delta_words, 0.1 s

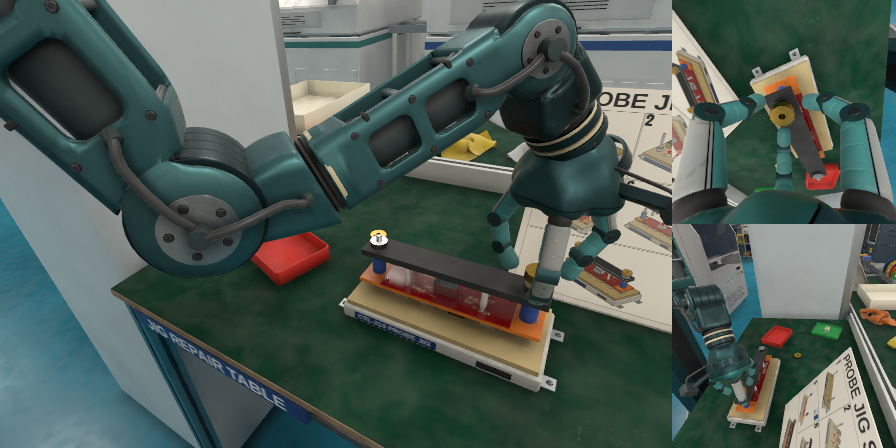R 202 282 320, 0 100 1, -100 0 -7, 50, tips 0 -34 152, 29 17 152, -28 16 153. Base. Camera 408, -4 53 84, 100 8 0

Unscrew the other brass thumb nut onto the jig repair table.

R right 1 close 2t500503500i498499500m502499500 B500500500
